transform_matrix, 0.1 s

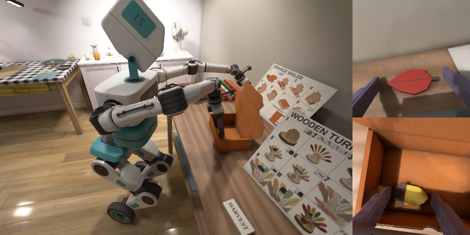R 506 62 32, 26 7 -96, 28 -96 0, 82. L 721 613 19, 65 29 -70, 41 -91 0, 128. Base. Camera 475 -700 585, -22 80 -56, 96 27 0
right matrix: 0.925 0.278 0.258 0.506 0.268 -0.961 0.073 0.062 0.268 0.001 -0.964 0.032; gripper: 0.082
left matrix: 0.642 0.410 0.648 0.721 0.289 -0.912 0.291 0.613 0.711 0.000 -0.704 0.019; gripper: 0.128
base: 0.000 0.000 0.000

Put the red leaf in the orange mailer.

right matrix: 0.925 0.278 0.258 0.506 0.268 -0.961 0.072 0.056 0.268 0.002 -0.964 0.076
left matrix: 0.641 0.410 0.649 0.720 0.289 -0.912 0.291 0.613 0.711 0.001 -0.703 0.019
